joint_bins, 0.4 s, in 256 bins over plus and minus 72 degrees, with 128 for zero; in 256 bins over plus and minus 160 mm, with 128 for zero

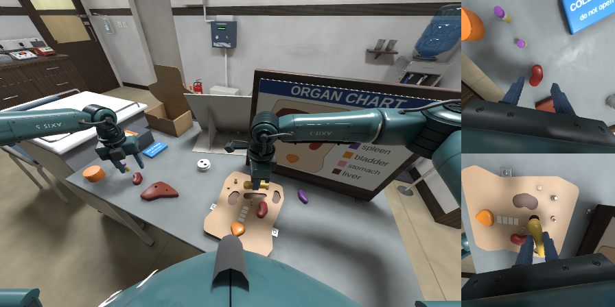R joints 94 29 -101 107 -90 80 -11, 417 -79 90, 1 0 -100, 100 -4 1, 20. L joints 105 55 -123 85 -79 71 46, 505 367 70, 1 0 -100, 34 -94 0, 54. Torso joints 377. Base. Head 0 42. Camera 113 0 491, 74 0 -67, 0 -100 0

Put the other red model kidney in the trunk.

127 129 125 128 126 125 122 38 127 128 128 128 128 127 128 125 130 128 128 128 128 128
